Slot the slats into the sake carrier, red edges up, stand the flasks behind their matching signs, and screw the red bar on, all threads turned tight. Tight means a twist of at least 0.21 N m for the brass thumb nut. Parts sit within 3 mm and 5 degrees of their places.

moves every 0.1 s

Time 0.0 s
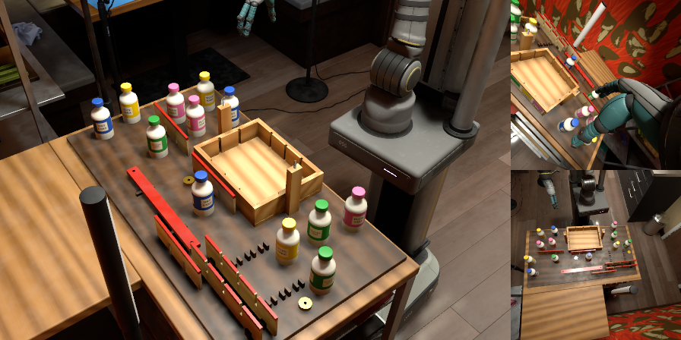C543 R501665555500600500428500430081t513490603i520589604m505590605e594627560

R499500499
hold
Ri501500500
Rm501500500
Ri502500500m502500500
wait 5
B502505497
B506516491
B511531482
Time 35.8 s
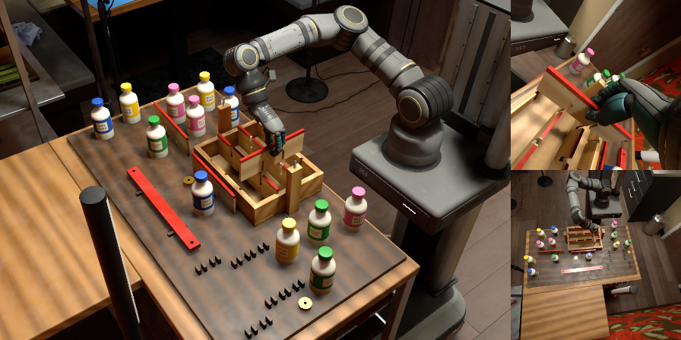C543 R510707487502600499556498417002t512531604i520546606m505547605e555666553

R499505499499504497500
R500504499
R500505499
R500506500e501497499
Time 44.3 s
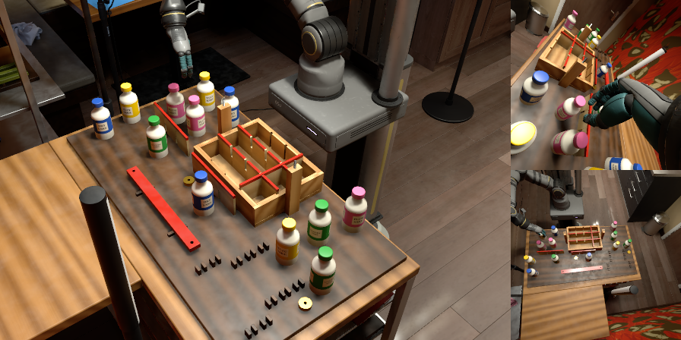C543 R454699555502600498521497402017t513525605i520554605m505554605e510653624

R490517487501527500500
R490517487500528501500
R491517487500528501500
R491517487500528501500
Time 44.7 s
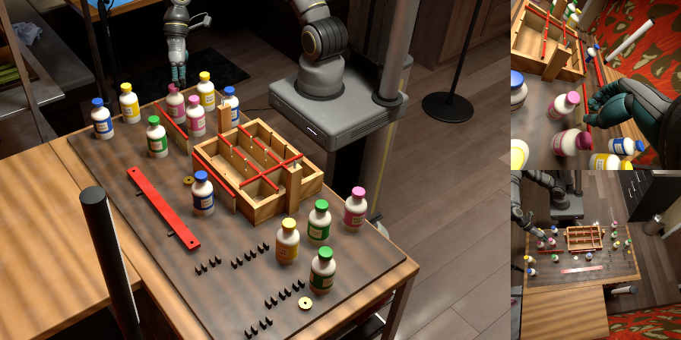C543 R450705551501600498488498401017t513525605i520554605m505554605e513649622

R490516486500527501500
R490517486501527501500
R490517486501527501500
R490517487501527500500
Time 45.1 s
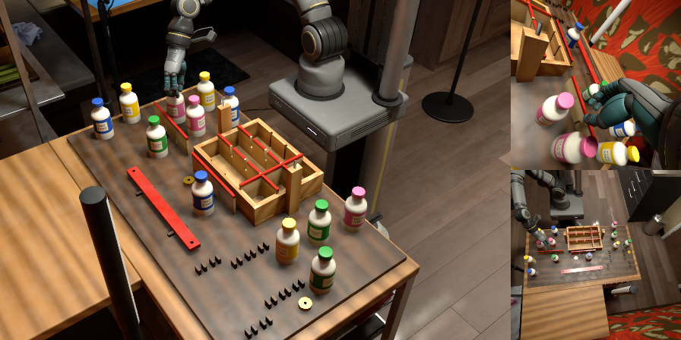C543 R447710547500600499461499408017t513525605i520554605m505554605e516643617

R491517487500527500500
R490517486500527500500
R491517486501527500500
R491517486501527500500
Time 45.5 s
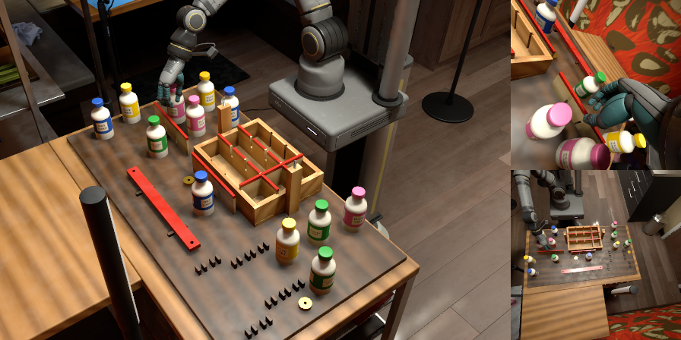C543 R445715543501600499437500422017t513525605i520554605m505554605e517636606

R490515487501526501500
R492514490500521501500
R494512493500516501500
R496509496
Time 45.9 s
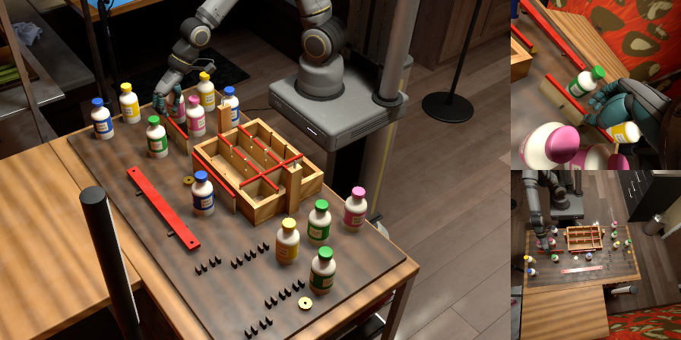C543 R443720539500600500421500438017t513525605i520554605m505554605e517632594

hold
hold
hold
hold
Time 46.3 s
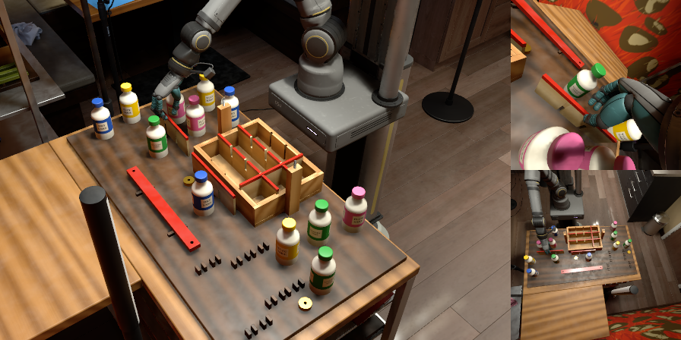C543 R442722539500600500418500443017t513525605i520554605m505554605e517632591

hold
R500508500
R500516500501500500500t500504499i500499500m500498500
R500523500t500506499i500496500m500495500
R500524500t500506500
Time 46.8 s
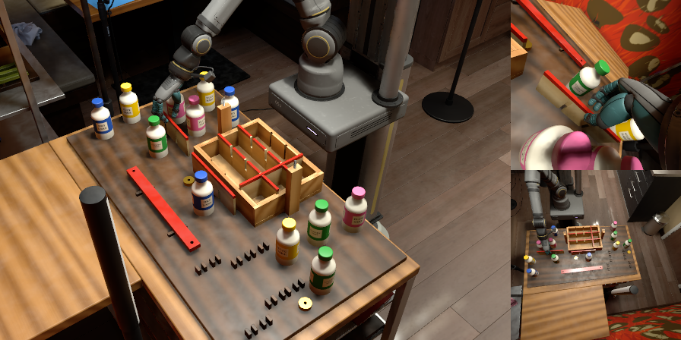C543 R442725539500600500418500443012t513528604i520553605m505552605e515632590

R500518500i500496500m500495500
Rt500503500i500496500m500495500
Rt500504500i500496500m500495500
Rt500501500i500496500m500500499
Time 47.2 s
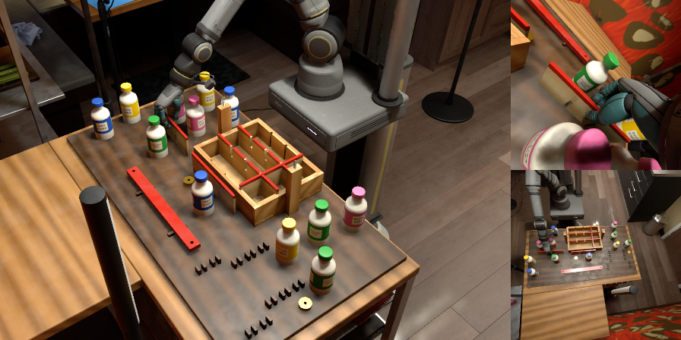C543 R442729539500600500418500443004t513531605i520548605m505547606e513633588

Rt500500499i500495500m500501500
Rt500504499i499500500m500497499
Rt501508498i499499499m500495499
hold
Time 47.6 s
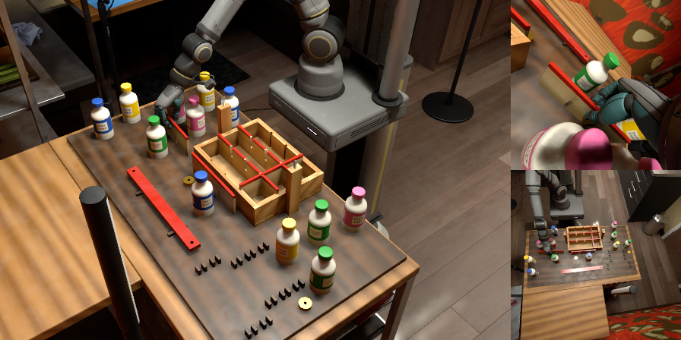C543 R442730539500600500418500443003t513531605i520547606m506547605e513633588

Ri500498499
hold
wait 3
R499500499
hold
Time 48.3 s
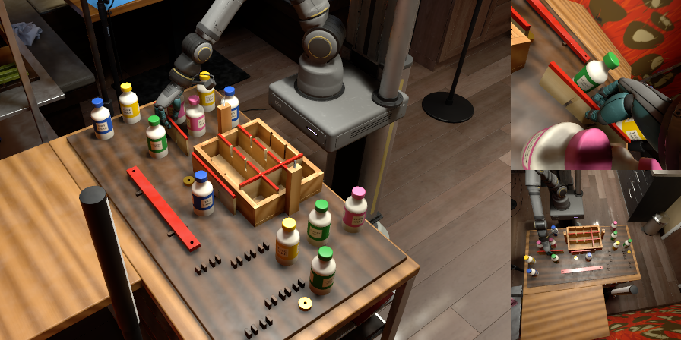C543 R442730539500600501418500443002t513532605i520547605m506547606e513633588

hold
hold
hold
R500492500
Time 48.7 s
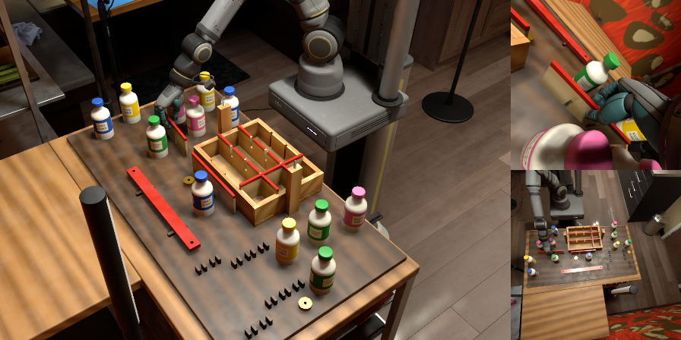C543 R442730538500600501418500443002t513532605i520547605m506547606e513633588

R500481500
R500462500500501500500
R501446500500502500500
R504433498500505500500
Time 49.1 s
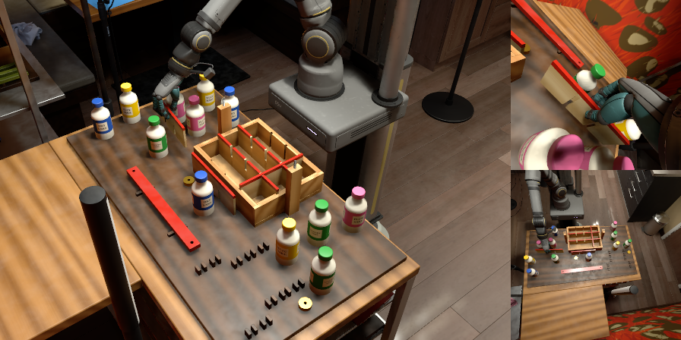C543 R442721538500600501417500444002t513532605i520547605m506547606e517631590

R509428495500508500500
R517433491500514500500
R524443487500519499500
R528457484500523499500
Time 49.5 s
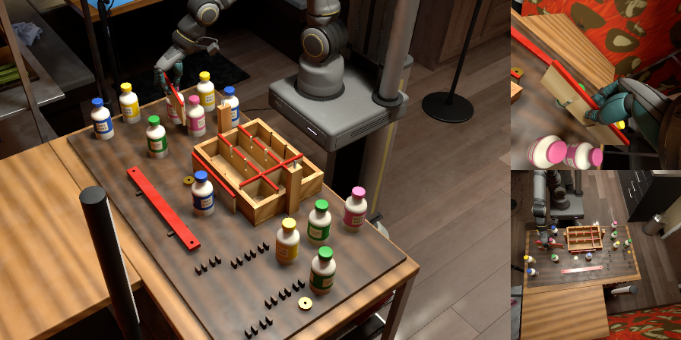C543 R446700537499600500411500454002t513532605i520547605m506547606e533626585

R530469483500526499500e555498454
R530478483500527500500e551503457
R531482483500528500500e547508460
R531484484500528500500
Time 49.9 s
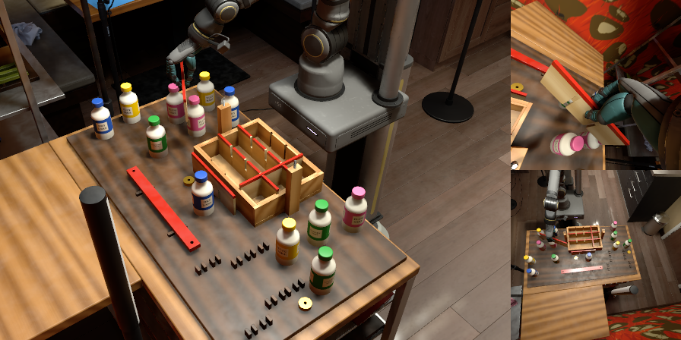C543 R456691531500600500401500483002t513532605i520547605m506547606e549625571

R531485484500528500500
R530486484500527500500
R530486483500527500500
R530487483500527500500
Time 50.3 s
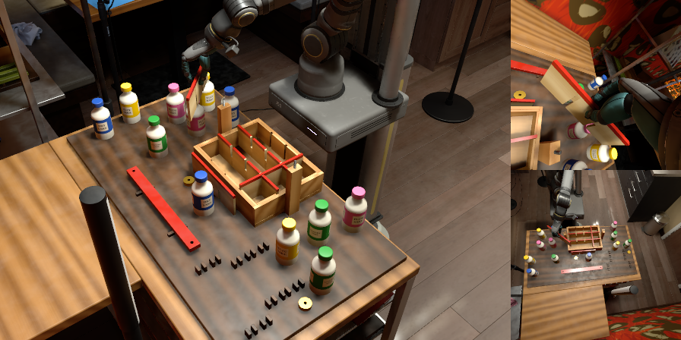C543 R466687526500600500401500512002t513532605i520547605m506546606e561630560

R530489483500528500500
R530492484500528500500
R531497484500528499500
R530505484500528499500
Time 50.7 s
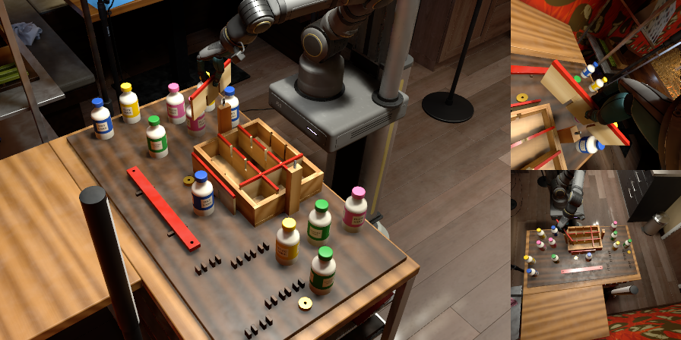C543 R475685521500600500408500540002t513532605i520548605m506546606e569637551

R530514484500527499500
R530526484500527500500
R530535484500527500500
R530542484500527500500
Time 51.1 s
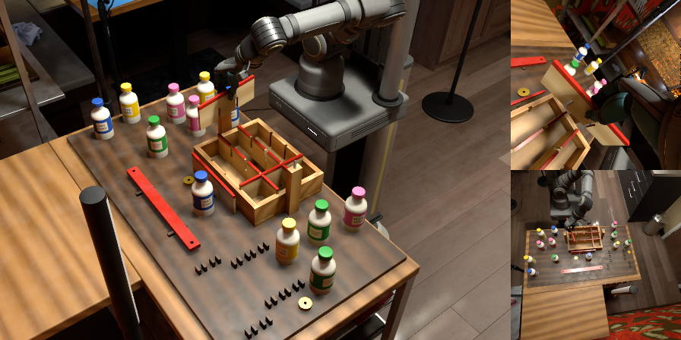C543 R483691516500600500421500561002t513532605i520548605m506546606e573645543

R528545485500526499500
R523542488500521499500
R516535492500515499500t500505498m499495498
R509523496500509499500
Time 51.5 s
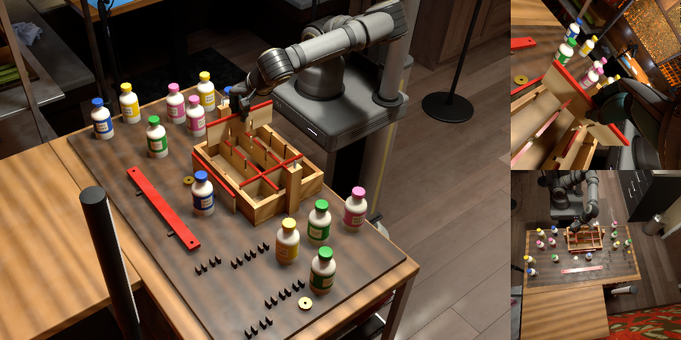C543 R491703512500600500438500578002t513532605i520547605m506546606e575653537

hold
R500505500
hold
hold
hold
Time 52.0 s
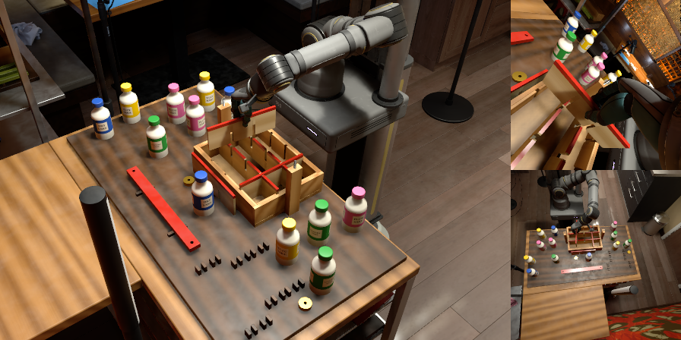C543 R492707512501600500441500581003t513531605i520547605m505545605e575654536

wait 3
R499499501
hold
hold
R499500501501497501500
R499502501501493501500
R499504501502491501500
R499505501502491500500
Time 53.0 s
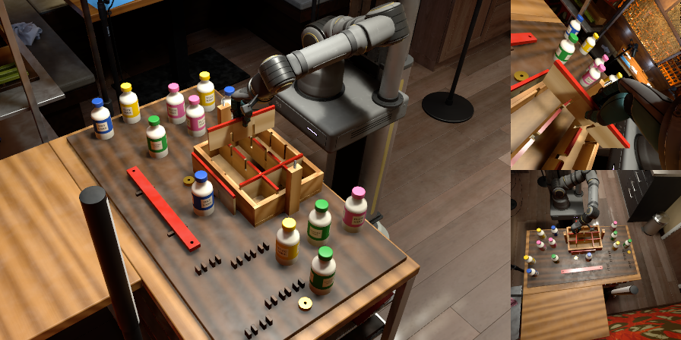C543 R492707512500600501437499578003t513531605i520547605m505545605e576654537

R499505501501493500500
R499504501
R499504501
R499506501
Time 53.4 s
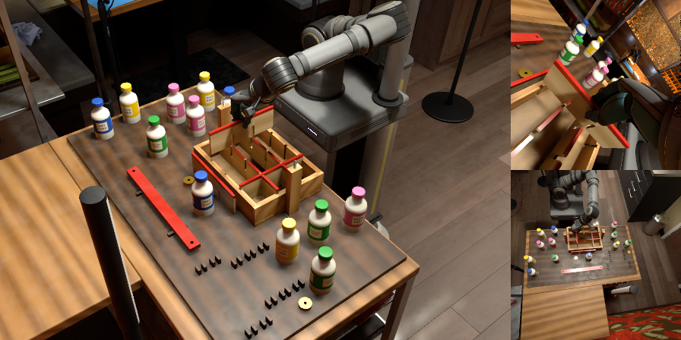C543 R492708512500600502432498574003t513531605i520547605m505545605e577654537

R499507501
R499509501
R499509501
R499508501
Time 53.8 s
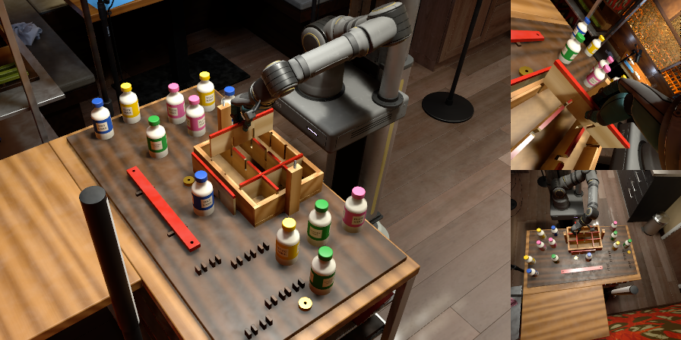C543 R492711512500600502432498574003t513531605i520547605m505545605e577655537

R499507500
R499506500
R499506500
R499505501
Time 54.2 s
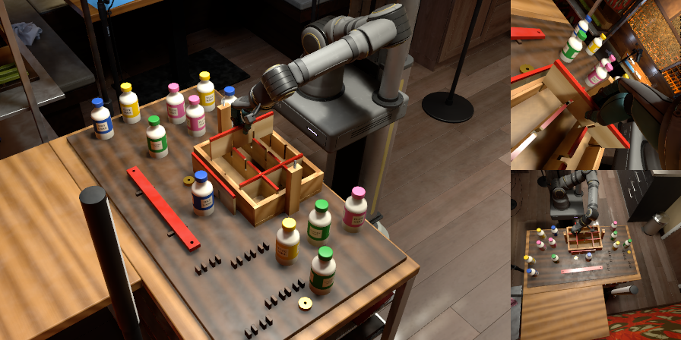C543 R492713512500600502432498574003t513531605i520547605m505545605e577655537

hold
R499502501
hold
hold
R499498501
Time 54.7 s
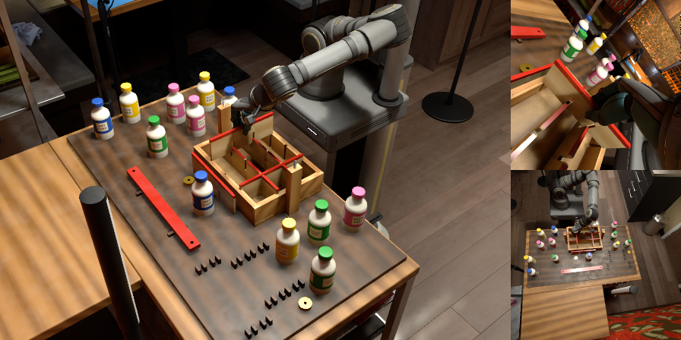C543 R492714512500600502432498574002t513531604i520547605m505545605e577656536

R499496501
hold
hold
R499500501
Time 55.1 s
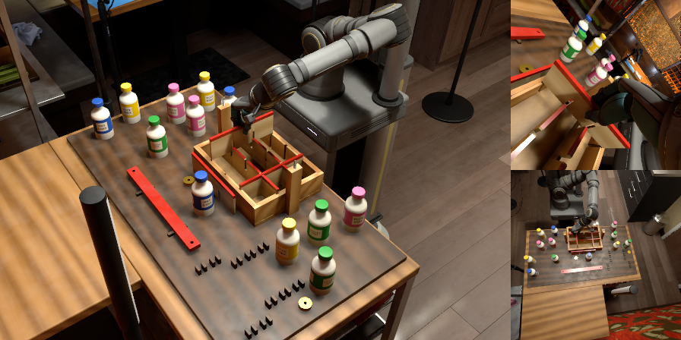C543 R492713512500600502432498574002t513531604i520547605m505545605e577655537

hold
R499503501
R499503501
hold
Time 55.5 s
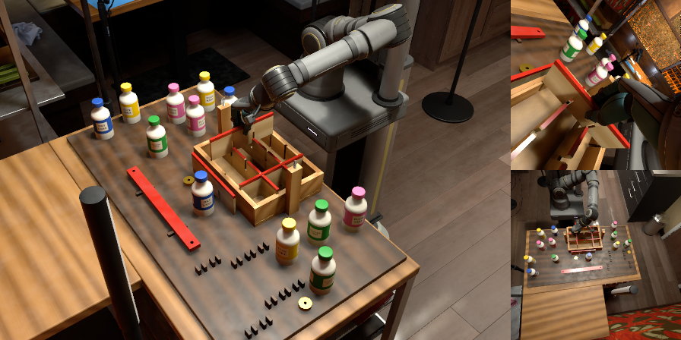C543 R492714512500600502432498574002t513531604i520547605m505545605e577655537

hold
hold
R499500500
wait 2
R499507501t499506498i499497499m500497498
R498513501
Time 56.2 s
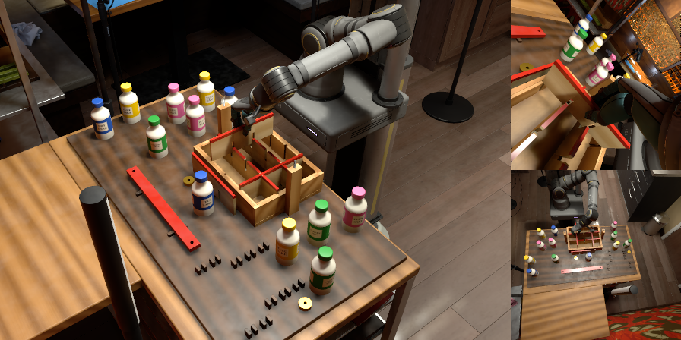C543 R492714512500600502432498574002t513531604i520547605m505545605e577656536

R498520501
R499523500
R499525500
R499524501
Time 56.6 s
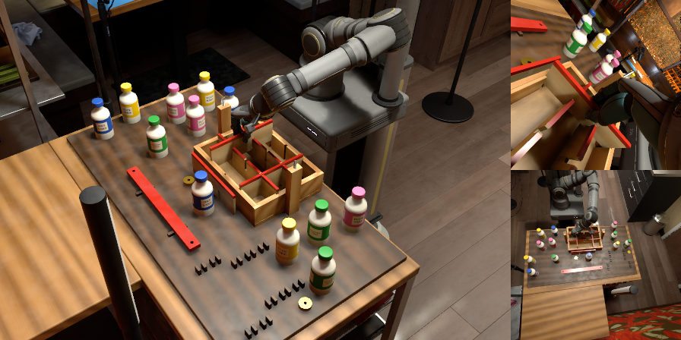C543 R492721512500600502432498574002t513531604i520547605m505546605e577658535

R499520501
R499516501t499504499i500498499m500498499
R499510501t500501500i500499500m500499500
R499506500t500499500i500501500m500501500
